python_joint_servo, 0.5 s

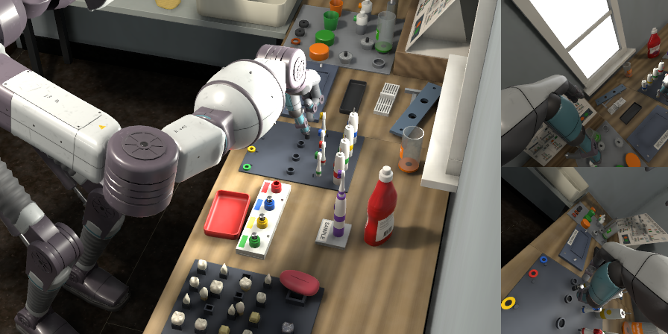R joints 118 5 -98 99 73 -45 -6, 567 335 53, 20 3 -98, -20 98 -1, 9, tips 21 37 153, 23 79 154, 9 54 93. L joints 20 66 56 113 77 -97 3, 513 652 318, 0 0 -100, -100 0 0, 119, tips 21 13 152, 30 -130 154, 6 -130 154. Torso joints 290. Camera 1278 -934 1269, -41 60 -68, 83 55 -2
right.servo_j([2.061, 0.091, -1.719, 1.737, 1.267, -0.783, -0.105])
right.gripper.move(0.009)
right.move_thumb(0.021, 0.037, 0.153)
right.move_index(0.023, 0.079, 0.154)
right.move_middle(0.009, 0.054, 0.093)
left.servo_j([0.355, 1.145, 0.976, 1.978, 1.343, -1.687, 0.047])
left.gripper.move(0.119)
left.move_thumb(0.021, 0.013, 0.152)
left.move_index(0.030, -0.130, 0.154)
left.move_middle(0.006, -0.130, 0.154)
torso.move(0.290)

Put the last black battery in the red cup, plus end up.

right.servo_j([2.047, 0.090, -1.726, 1.730, 1.253, -0.776, -0.106])
right.move_index(0.023, 0.080, 0.154)
